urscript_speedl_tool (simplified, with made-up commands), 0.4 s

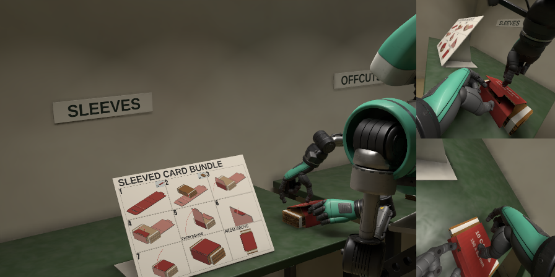R 274 564 1690, 7 100 -3, -91 8 41, 40, tips 11 11 120, 15 89 123, 6 44 74, -10 40 66, -22 39 59. L 333 587 1628, -44 49 75, 90 27 34, 23, tips 15 -20 124, 15 -74 125, 6 -44 74, -10 -40 66, -21 -39 59. Base. Camera 634, -1 20 98, 100 4 0

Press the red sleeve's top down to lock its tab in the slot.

right: speedl(in_tool([-0.002, 0.003, 0.010, 0.00, 0.00, 0.00]), a=5)
right: rq_move(148)
right: set_thumb([0.000, 0.000, 0.000])
right: set_index([0.000, 0.000, 0.000])
right: set_middle([0.000, 0.000, 0.000])
right: set_ring([0.000, 0.000, 0.000])
right: set_little([0.000, 0.000, 0.000])
left: speedl(in_tool([-0.005, 0.003, -0.010, 0.00, 0.00, 0.00]), a=5)
left: rq_move(233)
left: set_thumb([0.000, 0.000, 0.000])
left: set_index([0.002, 0.006, -0.001])
left: set_middle([0.000, 0.000, 0.000])
left: set_ring([0.000, 0.000, 0.000])
left: set_little([0.000, 0.000, 0.000])
set_base([0.000, 0.000, 0.000])
